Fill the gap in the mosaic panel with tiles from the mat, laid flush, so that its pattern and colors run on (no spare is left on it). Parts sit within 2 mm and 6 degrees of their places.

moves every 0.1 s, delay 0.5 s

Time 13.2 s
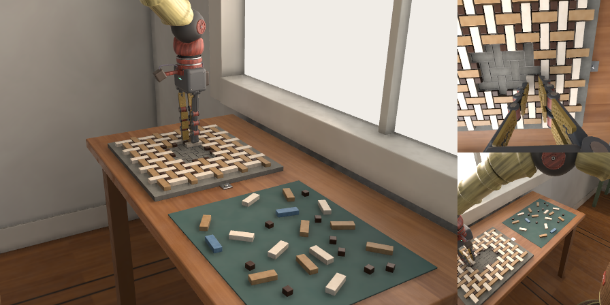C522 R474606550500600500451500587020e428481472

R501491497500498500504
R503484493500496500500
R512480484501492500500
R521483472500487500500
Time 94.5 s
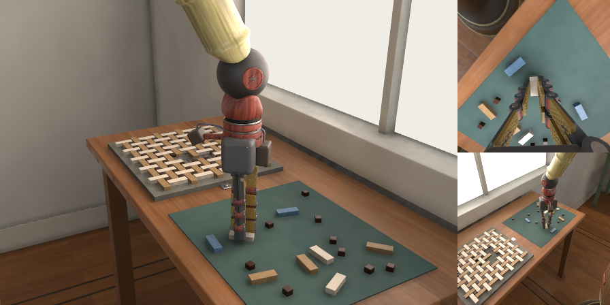C522 R506611438500600500522500597015e452454415

R497482503500498500500
R493476514500495500500
R488476526500492500500
R484482537500491500500
R482490543500491500500
R481496545500491500500
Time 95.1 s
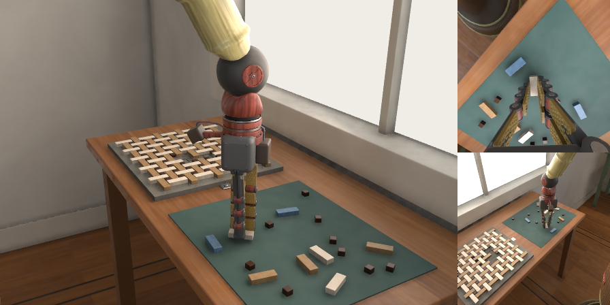C522 R506610438499600500522500598015e451453415

R481498546500491500500
R480498546501490500500
R480498545501490500500
R480498545501490500500
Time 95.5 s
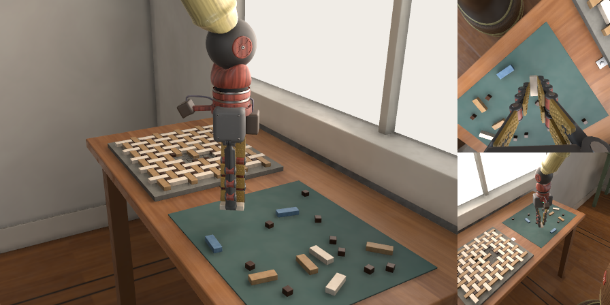C522 R500601451500600500510500599015e445447419

R480499545501490501500
R481498546501491501500
R481498546501491500500
R481498545501491500500
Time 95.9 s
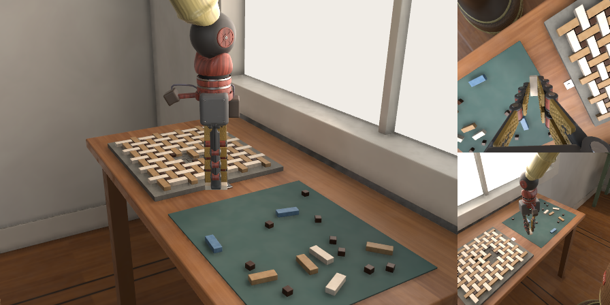C522 R493600468500600500498500600015e440448430

R481498544501490500500
R481498545501490500500
R481499544501491500500
R483501540501491500500
